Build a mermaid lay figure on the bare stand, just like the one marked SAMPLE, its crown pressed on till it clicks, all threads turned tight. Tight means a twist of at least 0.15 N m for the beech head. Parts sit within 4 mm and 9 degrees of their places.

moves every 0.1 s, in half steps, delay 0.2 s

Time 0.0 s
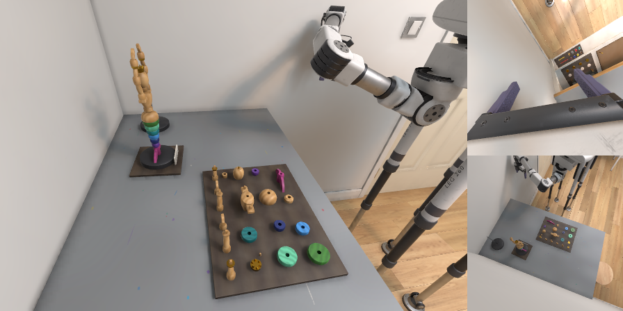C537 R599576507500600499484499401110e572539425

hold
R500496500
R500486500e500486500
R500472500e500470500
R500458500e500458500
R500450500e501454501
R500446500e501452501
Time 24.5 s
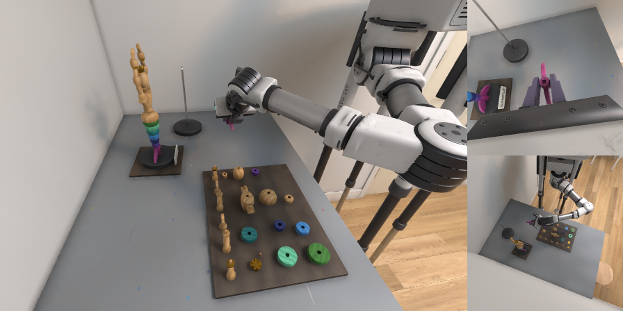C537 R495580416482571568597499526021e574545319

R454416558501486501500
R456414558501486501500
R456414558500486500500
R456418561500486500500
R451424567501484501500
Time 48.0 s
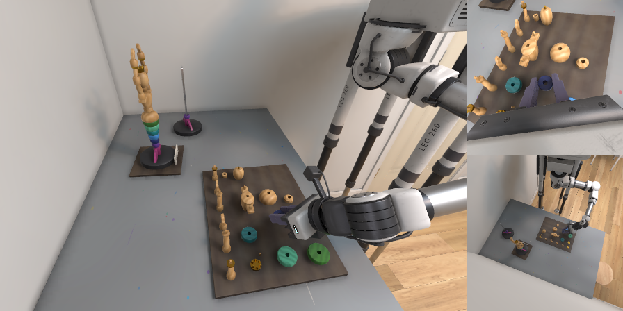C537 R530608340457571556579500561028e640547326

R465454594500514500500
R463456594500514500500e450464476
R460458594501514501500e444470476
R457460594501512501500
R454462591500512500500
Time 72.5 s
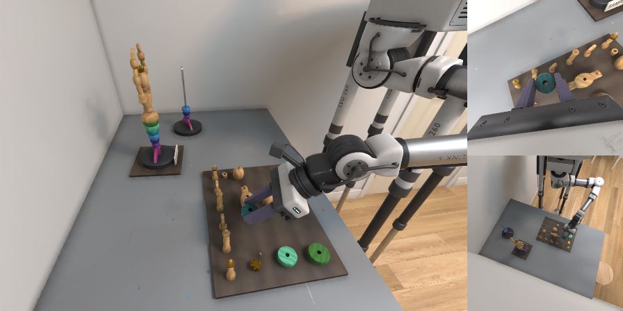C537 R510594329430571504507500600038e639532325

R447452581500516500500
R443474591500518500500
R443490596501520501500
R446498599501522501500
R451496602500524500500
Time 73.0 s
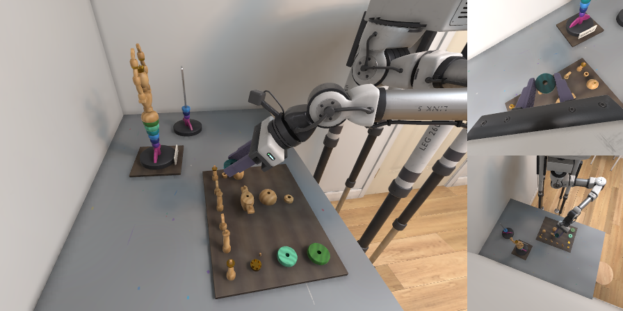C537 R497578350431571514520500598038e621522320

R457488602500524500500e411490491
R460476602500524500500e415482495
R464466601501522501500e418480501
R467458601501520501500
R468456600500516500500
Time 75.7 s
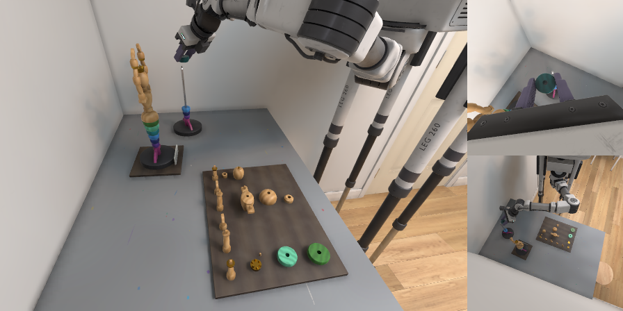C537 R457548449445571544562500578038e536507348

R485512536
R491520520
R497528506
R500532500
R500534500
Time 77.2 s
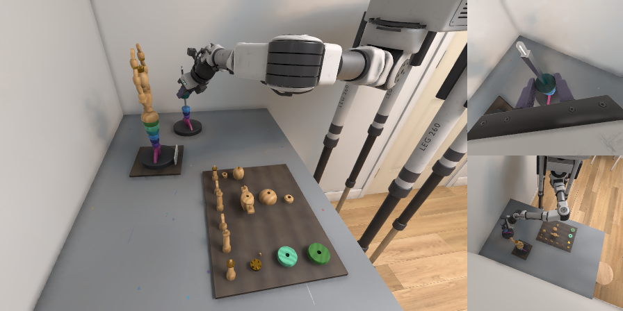C537 R452585457444570544562500578038e526526354

R501518501
hold
hold
hold
R501500501500500500518
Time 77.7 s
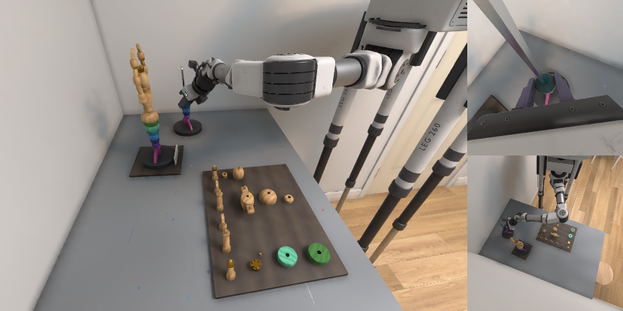C537 R453593457444571544562500578038e525532354

hold
hold
hold
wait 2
R506490494
R516476485
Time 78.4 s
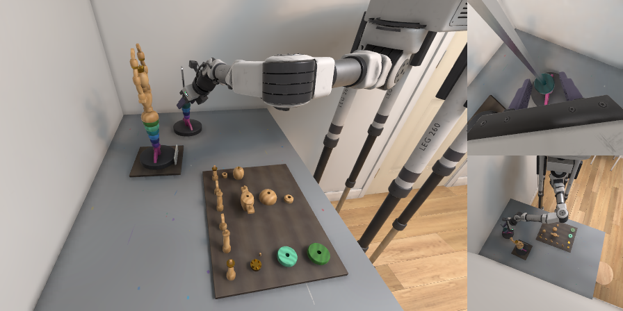C537 R453594458444571544562500578056e525532354

R525466476
R527462471500496500500e526466472
R525464459500492500500
R520464440500488500500
R519466418500486500500
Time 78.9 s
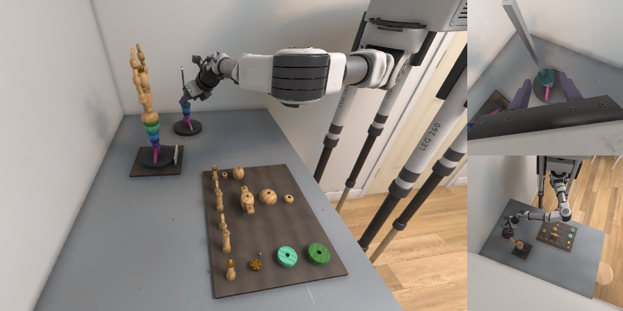C537 R458586452443570543561500579056e531526348

R522466404500486500500e571468441
R525470399500488500500e579462444
R525472396500490500500
R526474394500490500500
R529476395500492500500
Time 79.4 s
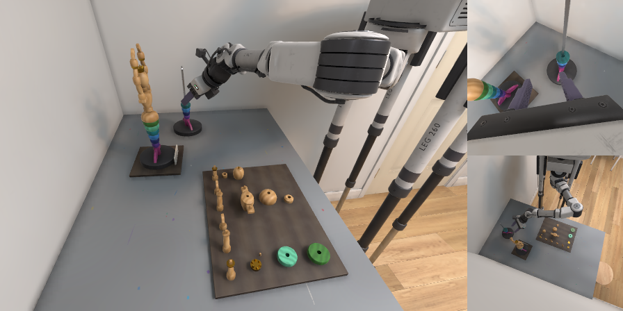C537 R464578429439570536551500586056e550518333

R530480396499492499500
R533484396499490499500e600474468
R536486396500490500500e602476474
R539488396500490500500
R540494398500490500500
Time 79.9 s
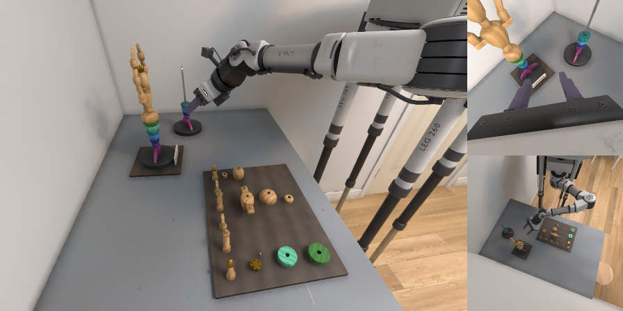C537 R473572402436571530543500590056e577512322

R543498398500488500500
R546502401500488500500
R549506401500488500500
R553512402500486500500
R554516404500486500500
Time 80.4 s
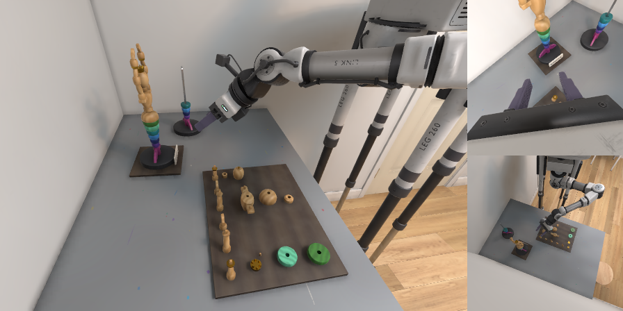C537 R485571375433570524534500594056e604512319

R559522408499486499500e592512515
R561528411499484499500e586510520
R565532415500484500500
R567538419501482499500
R567542422501482499500
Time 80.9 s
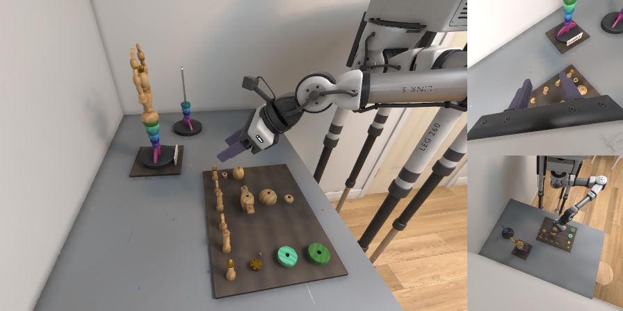C537 R499576353431570516523501597056e624515322

R568548426499482499500
R571552432500480500500
R573556438500480500500
R573560441500480500500
R572564442499480499500
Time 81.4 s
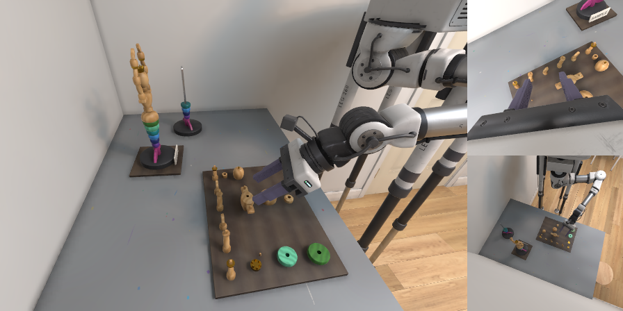C537 R519589331429570503504500600056e648524331

R570562446499480499500
R566560450500482500500
R555550462500486500500
R537536472500490500500
R520520486500494500500e508506509
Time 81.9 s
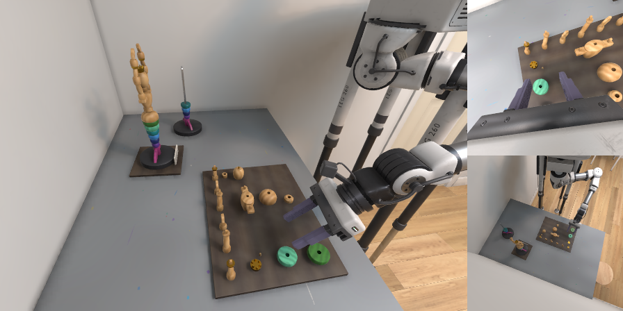C537 R537605317429570491487500599056e661532340

R507508493
hold
hold
hold
hold
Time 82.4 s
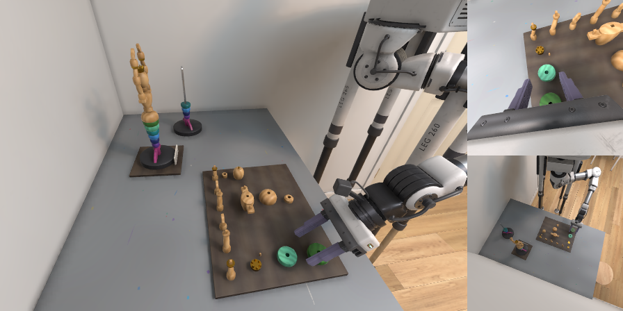C537 R541609315430570489484500599056e662533341

R489512500
R476526498
R468534498
R466534496
R472528497
R480520497
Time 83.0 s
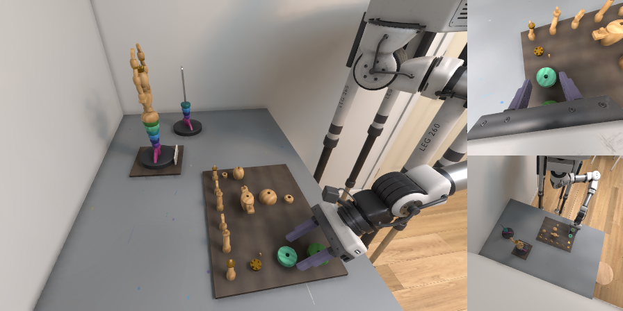C537 R535615314430570489484500599056e658541337

R490510498
hold
R500500500
hold
R500500500501498499480
hold
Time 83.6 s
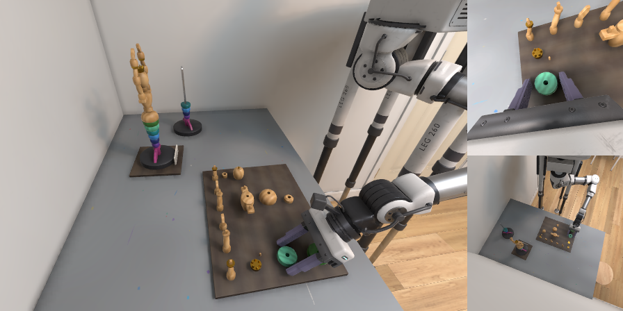C537 R532618314430570489484500599056e656545336

R500500500500500500500
hold
hold
hold
R500498500
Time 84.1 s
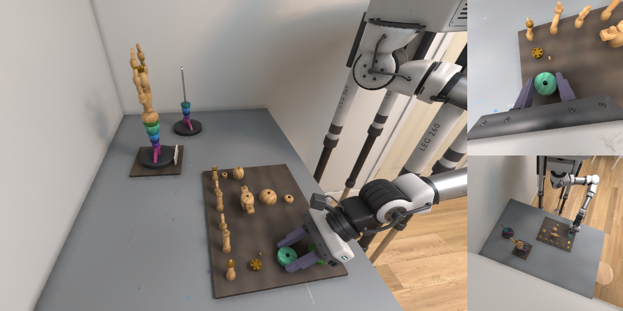C537 R532618314430571489484500599042e656545336

R500480500
R496464501
R484460512500502500500
R468464528500504500500e485492487
R447462546500506500500e469506477
R429456559500506500500e451512466
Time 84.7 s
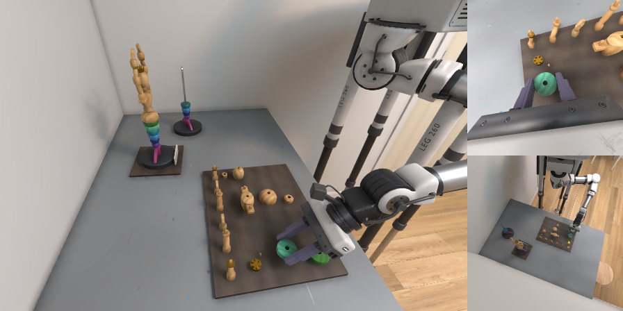C537 R529610316430571489485500599042e655542335

R422456566500506500500e440512461
R419456569500508500500
R421456570500508500500
R422456572500508500500
R423456573500510503500
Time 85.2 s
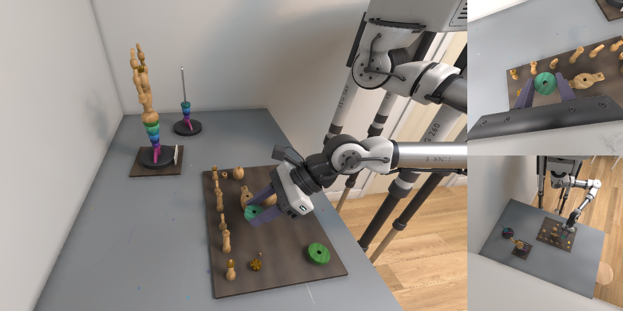C537 R509598333430571494491500600042e638545325

R425458575500510503500e406492468
R428458575500510500500e403484471
R430458578500512500500e399482478
R433456581500512500500
R436456584500514500500
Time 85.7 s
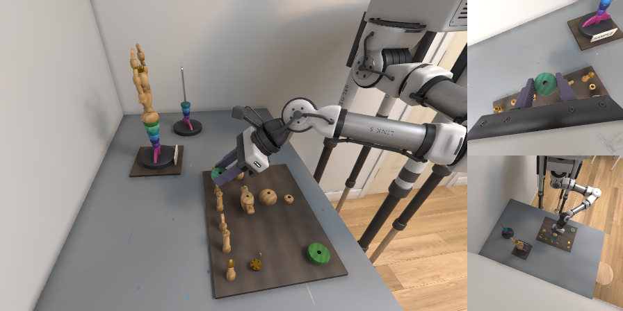C537 R489587353429571500501500600042e613543317

R443456588500514500500
R450458592501516501500
R458458598501516501500
R467458601500516500500e412470512
R475458604500516500500e416462517
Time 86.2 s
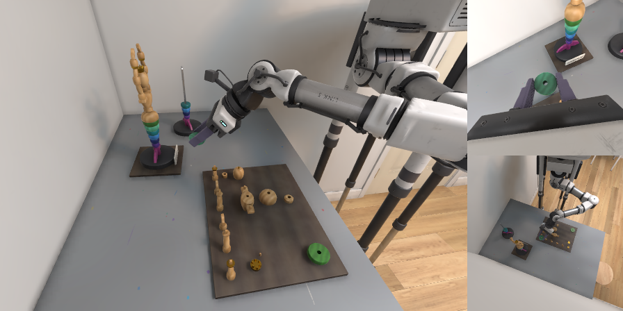C537 R475576376430571510514500599042e587538316

R479458606500518500500e416470522
R484460607500516500500e419472525
R485462606500516500500
R486460607501514501500
R485458606501514501500
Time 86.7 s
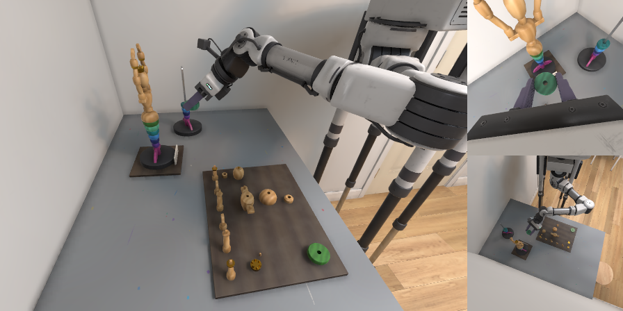C537 R469565404432571520528500596042e565529323

R482460606500514500500
R481460604500512500500
R478460604500512500500
R475462601500512500500
R477466589500510500500
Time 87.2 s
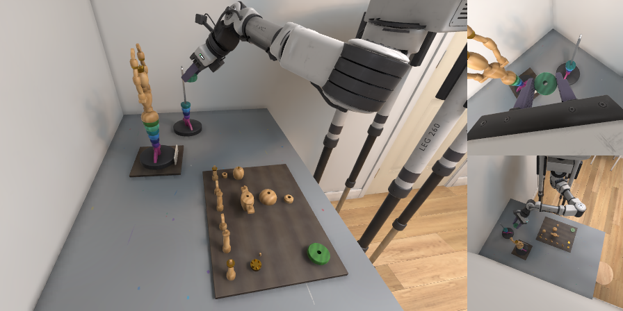C537 R464554432435571528539500592042e543522337

R481470573501506501500
R488480548501504501500
R492490524
R497496508500502500500
hold
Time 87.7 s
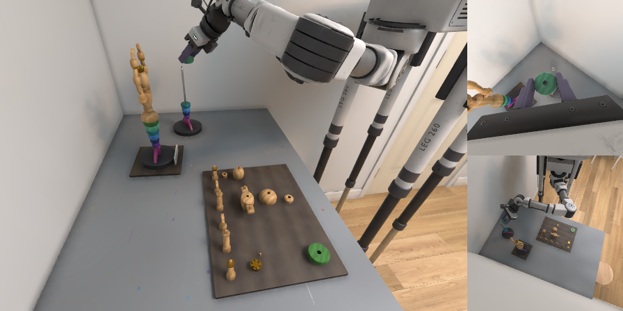C537 R460548448436571531544500590042e533518348

hold
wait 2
R484500518
R470502538
R467508543
R474512533
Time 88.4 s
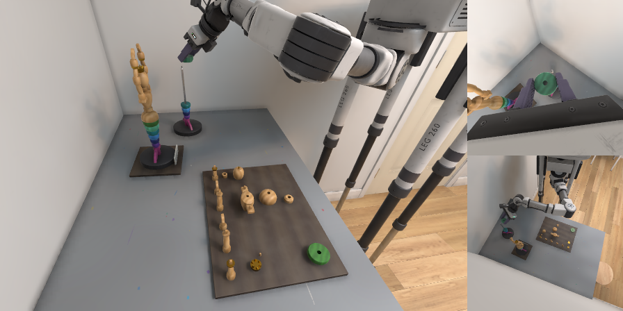C537 R457548451437571532545500589042e529517353

R484518518
R494526506
R500530500
R503532500
R500536500
